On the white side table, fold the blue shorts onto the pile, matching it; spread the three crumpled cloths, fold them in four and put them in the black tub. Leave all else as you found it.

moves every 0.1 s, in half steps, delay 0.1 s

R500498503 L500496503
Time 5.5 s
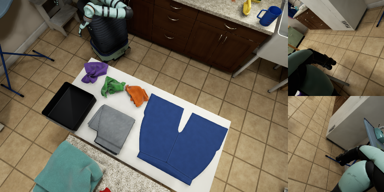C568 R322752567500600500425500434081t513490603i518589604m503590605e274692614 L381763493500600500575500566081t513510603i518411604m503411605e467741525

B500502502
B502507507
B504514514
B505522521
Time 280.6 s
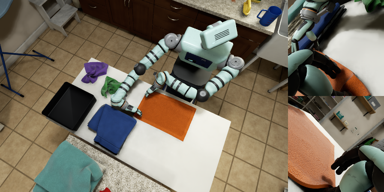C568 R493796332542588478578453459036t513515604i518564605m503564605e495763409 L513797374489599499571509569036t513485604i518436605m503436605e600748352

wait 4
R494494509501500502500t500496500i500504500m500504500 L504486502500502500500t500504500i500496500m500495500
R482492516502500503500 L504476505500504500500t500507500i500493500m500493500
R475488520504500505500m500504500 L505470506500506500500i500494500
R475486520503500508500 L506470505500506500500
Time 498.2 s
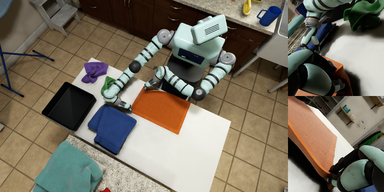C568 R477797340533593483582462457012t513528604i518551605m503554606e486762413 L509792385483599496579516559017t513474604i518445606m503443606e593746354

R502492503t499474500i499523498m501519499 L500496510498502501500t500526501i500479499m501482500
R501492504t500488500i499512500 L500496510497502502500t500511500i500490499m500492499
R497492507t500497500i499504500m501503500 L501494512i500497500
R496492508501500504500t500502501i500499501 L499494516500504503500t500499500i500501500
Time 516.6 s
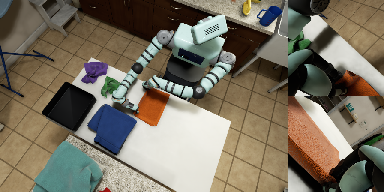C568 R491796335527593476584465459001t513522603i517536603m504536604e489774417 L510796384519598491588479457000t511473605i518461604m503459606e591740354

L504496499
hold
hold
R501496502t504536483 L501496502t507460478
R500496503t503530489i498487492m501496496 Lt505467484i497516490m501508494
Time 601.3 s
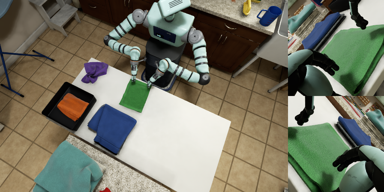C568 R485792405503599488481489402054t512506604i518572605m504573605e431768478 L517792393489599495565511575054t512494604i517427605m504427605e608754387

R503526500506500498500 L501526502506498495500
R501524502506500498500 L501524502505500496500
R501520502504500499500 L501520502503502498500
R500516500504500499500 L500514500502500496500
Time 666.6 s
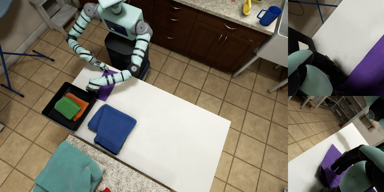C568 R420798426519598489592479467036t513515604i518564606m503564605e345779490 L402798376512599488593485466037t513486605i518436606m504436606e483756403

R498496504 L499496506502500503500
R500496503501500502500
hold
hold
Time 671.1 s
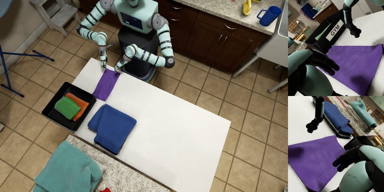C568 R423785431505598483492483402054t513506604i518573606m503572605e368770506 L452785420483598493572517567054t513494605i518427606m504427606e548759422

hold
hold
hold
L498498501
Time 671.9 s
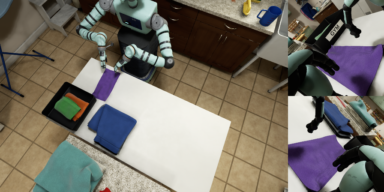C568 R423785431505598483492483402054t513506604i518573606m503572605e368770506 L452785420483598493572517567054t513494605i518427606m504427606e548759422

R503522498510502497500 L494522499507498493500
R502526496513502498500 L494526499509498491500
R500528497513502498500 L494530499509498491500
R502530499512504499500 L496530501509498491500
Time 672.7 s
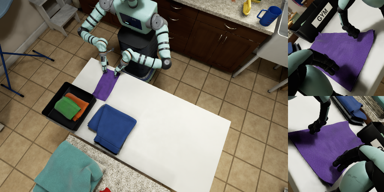C568 R424798430507600499489500401054t513506604i518573606m503572605e372773504 L451798420495600505571500570054t513494605i518427606m504427606e543763422

R500510503 L500512503502500499500
R500502503
L501500502
hold
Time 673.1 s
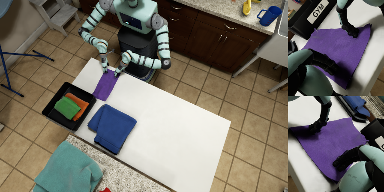C568 R424800430507600500489501401054t513506604i518573606m504572605e372774504 L451800420496600506571499570054t513494605i518427606m504427605e543764423

hold
R505502511497502500500m500501501 L505500511498500501500
R511504522496502501500 L510502520496500505500
R512504526493500500500 L512502523493500507500m499502500
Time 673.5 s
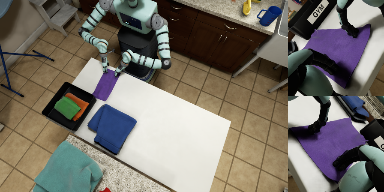C568 R425800432506600498489498401055t513506604i518573606m503575605e372775506 L451800422494600504571501570055t513494605i518427606m504426605e544765423

R512506526490500500500m500498501 L511504522493500507500
R509506523490500500500m500497501 L508504519493500507500
R507506517491500501500m500496501 L508504514491500509500
R506506515490500503500m500495500 L507504513491498509500m500503501
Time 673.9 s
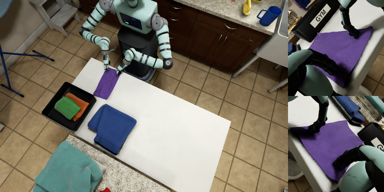C568 R427801436506599489489490401056t513506604i518573606m503577606e371779510 L453801425488599498571511570055t513494605i518427606m503426605e548768426

R508506514487500502500m500494500 L505504511491498509500
R507508513486500501500m500493500 L505504511490500510500m501503501
R507506513487500499500m500493500 L505504511490500510500m501504500
R505506514487502502500 L505506511490498510500m501504500
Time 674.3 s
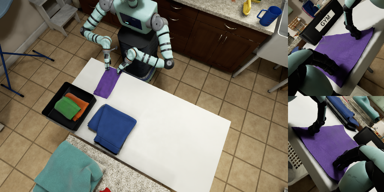C568 R428802438504597478489479403055t513506604i518573606m503575605e371782515 L454802426480598490569521569055t513494605i518427606m503426606e551772429

R504508512486502501500m501493500 L503506510488498511500
R505508511486500501500 L503506510488500511500m500505500
R505506511484500502500 L503506510489500513500
R505508511484500502500m500493500 L505506511489500513500
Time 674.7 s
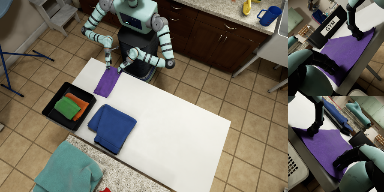C568 R429803440503594466488467406054t513506604i518573606m504573605e372786520 L454803428472594481566533567055t513494605i518427606m503427606e554777433

R505508511484502502500 L505506511488500511500
R507506513484502502500 L504506509488498511500m501505499
R505506511486500501500 L504504509490498510500
R505508511487500502500m500494499 L504504509490500510500
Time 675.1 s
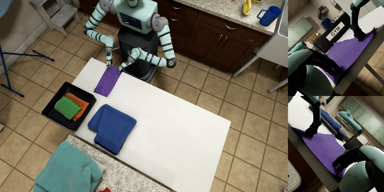C568 R430804441501589455488455411054t513506604i518573606m503572606e373789525 L455804429464589473562544565054t513494605i518427606m504428605e557781437

R505508511485502503500 L503506510488500511500
R504506509484502502500 L504504509488498511500m500503500e511512515
R504506509486500501500 L503504508489498513500
R503506508487500502500 L502504506490500510500m499503500
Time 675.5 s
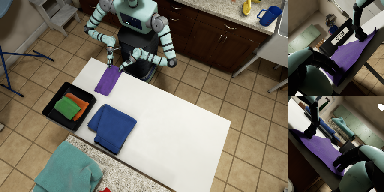C568 R430805442499583444488445418054t513506604i518573606m503572605e374792530 L455805431457583465557555561054t513494605i518427606m504429605e560784441

R503506508487500502500 L503504508490500510500
R505506506488500501500 L503504508490500510500
R505504506488500501500m501495500e501504509 L502504506491500509500m500502500
R505504506488502501500e501504509 L502504506491500509500
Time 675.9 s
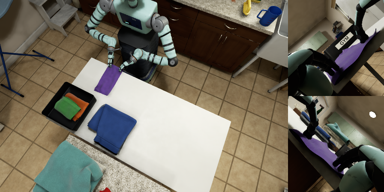C568 R431806443497577437489437423054t513506604i518573606m503572605e375793533 L456806432452577459553563556054t513494605i518427606m503428605e562786444

R502504506488502501500 L502502506491498509500
R504504505490500500500 L501502504493498507500
R504504505493500500500m500495500 L501502504495500506500
R502502503496500501500
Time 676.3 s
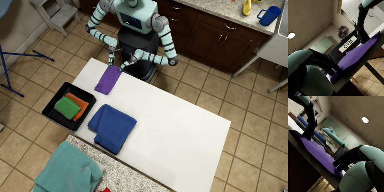C568 R432806444496572431489431429054t513506604i518573606m504573605e375794535 L456806432448572454549569553054t513494605i518427606m503427605e563788447

Lm500503501
hold
Li500501500
Rm500495499
R500496500t500506500i500496500m500499500 L497494500500500500500t500496500i500504500m500506500
R499488496498500501500 L494488495498500501500i500504500
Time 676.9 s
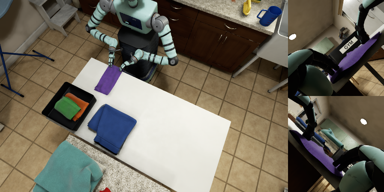C568 R432806444496571430489430429054t513506604i518573606m504573605e375794535 L456806432447572454549570553054t513494605i518427605m503427606e563789447

R497484490496500501500m499500500 L491484491497500502500t500496500i500504500m500506499
R497488485t500504500i500496500m500501500 L490486490497500502500t500496500i500505500m500506499
R498492484496500501500t500504500i500496500 L490490490497500502500t500496500i500505500m500506500
R497492485496500501500t500504500i500495500 L490494490497500502500t500496500i500505500m500505500
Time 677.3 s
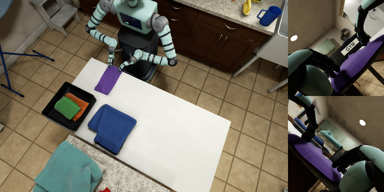C568 R431804441496570429489429431045t513512604i518568606m503572605e376794533 L454804430446570453548571551043t513490605i518433606m503435605e561788446

R497494490496500501500t500504500i500495500 L491494491497500502500t500496500i500505500m500505500
R499494496t500503500i500494500 L495494496497500502500t500496500i500505500m500505500
R503494500497500500500t500503500i500494500 L498494501498500504500t500496500i500506500m500505500
R502492503497500500500t500503500i500494500 L501494504t500495500i500506500m500505500e499496496
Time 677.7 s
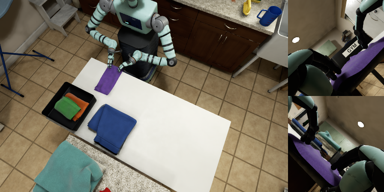C568 R431803439495568427490427433038t513516604i518562606m504573605e376794532 L452803428445568451546573550033t513485605i518439606m503441605e560789445

R502492503t500503500i500494500 L501492504498500501500t500495500i500506500m500505500
R501492504498500501500t500503500i500494500 L501492504t500495500i500506500m500505500
R502492506t500503500i500494500 L504492505t500495500i500506500m500505500
R502492506t500503500i500494500 L504492505t499495500i500506500m500505500
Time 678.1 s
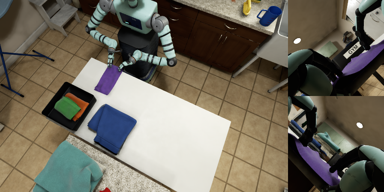C568 R431802439495567426490426434031t513520604i518554606m504573605e376794533 L452802429445567451546574549020t513479605i518447606m503447605e560788445

R504492505t500503500i500494500 L502492506t499495500i500506500m500505500
R504494505t500503500i500493500 L502492506t500495500i500506500m500505500
R502494506t500504500i500493500 Lt500494500i500506500m500506500
Ri500493499e495496496 Lt500494500i500507500m500506500
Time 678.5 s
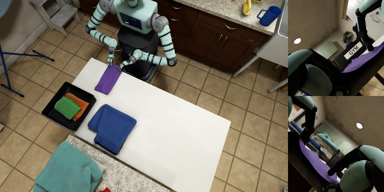C568 R431801440495567426490426434025t513522604i518548606m504573605e376794533 L453801430445567451546574549010t513475605i518451606m503453606e561788445

Rt499503500i500493499 Lt500494500i500507499m500506500
R500498500t499503500i500494498 Lt500494500i500507498m500506500
Rt500504500i500495499 Lt500493499i500506498m500506499
Rt500504500 Lt500492499
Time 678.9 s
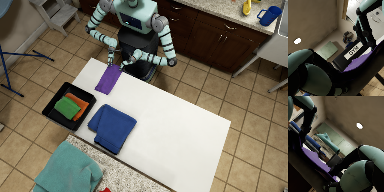C568 R431801440495567426490426434019t513525605i518542605m504573605e375794532 L453801430445567451546574549000t513471606i518457606m503458607e561788445

Rt500505500 Lt501489496i499507497m501505497
Rt500506500 Lt503474489i497517492m502510494
Rt500507500i500499500 Lt505462479i496525486m502515491
Rt500508499 Lt506459475i495528484m502517490
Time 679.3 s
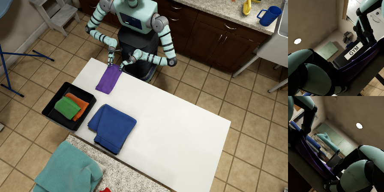C568 R431801440495567426490426434016t513529606i518543606m504573605e375794532 L453801430444567450546574549000t513469605i518458606m503459606e561788445

Rt500509499 L501500502500500500500
Rt500509499 L501500502i496527483
Rt501510497i499492497m500497500 Lt506458474
Rt503525489i497481492m500491499
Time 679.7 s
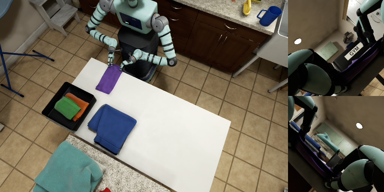C568 R431801440495567426490426434014t513532606i519544606m504572605e375794532 L453801430444567450545574549000t513469605i518458605m503460606e561788445

Rt505537478i495473484m500486497 Li496528483
Rt506541474i494471482m500486497
Rt506540474
Rt507538476
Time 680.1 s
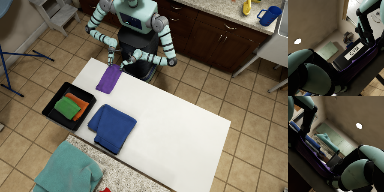C568 R432801440495567426490426434000t509539603i519543606m504558603e376794532 L453800430444567450545574549000t513469605i518458606m503460606e560788445

R498500501500500500500m500497500
Rt510530480
Rt511529481m500495499
Rt511529481
Rt511529481m500494498
hold
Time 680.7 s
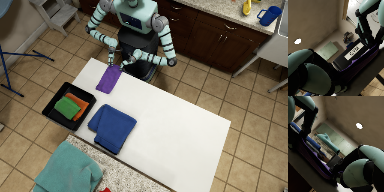C568 R432801440496567426490426434000t506546601i520542606m504560604e376794532 L453800430444567450545575549000t513469605i518458606m503460606e560788445

Rt511529481
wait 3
Rt511527483i494473484
Rt509511494i497486493m500494499
R497498502t507488502i498504499m500496501
Rt507477503i499512500
Rt509473503i500517500
Rt508477502i500514499
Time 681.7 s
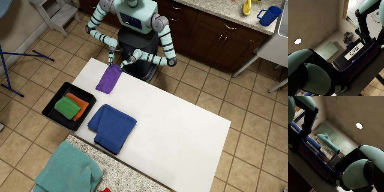C568 R432801440495567426490426434007t510534603i518550606m504557605e375794532 L453801430445567450545574549000t513469605i518458606m503460606e560788445

Rt502490500i500506499
Rt500499500i500500499
Ri500497500
hold
hold
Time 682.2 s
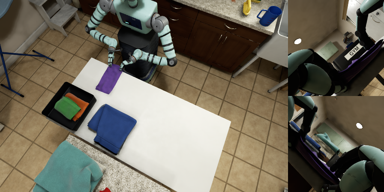C568 R431801440495567426490426434023t513521604i518557605m504556605e375794532 L453801430444567450545574549000t513469605i518458606m503460606e561788445

hold
hold
hold
hold
Rt499501500
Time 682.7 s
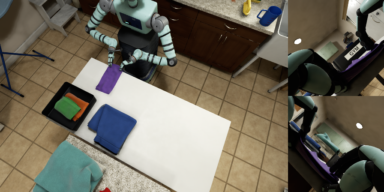C568 R431801440495567426490426434022t513522604i518556605m504556605e375794532 L453801430444567450545574549000t513469605i518458606m503460606e561788445

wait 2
Rt500503500i500497500m500496500
Rt500504500
Ri500496500m500495500
Rt500503500i500496500m500495500
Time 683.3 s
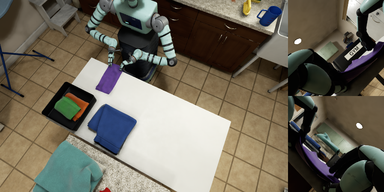C568 R431801440495567426490426434016t513525604i518554605m504553605e375794532 L453801430444567450545574549000t513469605i518458606m503460606e561788445

Rt500503500m500495500
Rt500503500i500496500m500495500
Rt500503500i500496500m500495500
Rt500503500i500496500m500495500
